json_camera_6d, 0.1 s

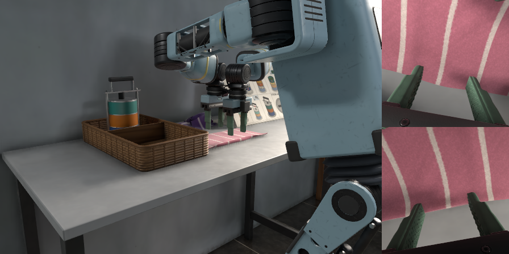R 170 13 1133, 2 97 24, 75 -17 64, 60. L 94 -8 1212, 0 98 21, -75 14 -65, 60. Base. Camera 304, 0 -98 -22
{"right": {"position": [0.170, 0.013, 1.133], "rotation": [-0.664, -0.166, 0.729, 0.747, -0.168, 0.643], "gripper": 0.060}, "left": {"position": [0.094, -0.008, 1.212], "rotation": [0.664, 0.161, -0.730, -0.748, 0.140, -0.649], "gripper": 0.060}, "base": [0.000, 0.000, 0.000]}

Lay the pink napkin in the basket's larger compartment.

{"right": {"position": [0.169, 0.032, 1.138], "rotation": [-0.653, -0.166, 0.739, 0.757, -0.167, 0.632], "gripper": 0.060}, "left": {"position": [0.095, 0.013, 1.216], "rotation": [0.653, 0.169, -0.739, -0.758, 0.142, -0.637], "gripper": 0.060}, "base": [0.000, 0.000, 0.000]}
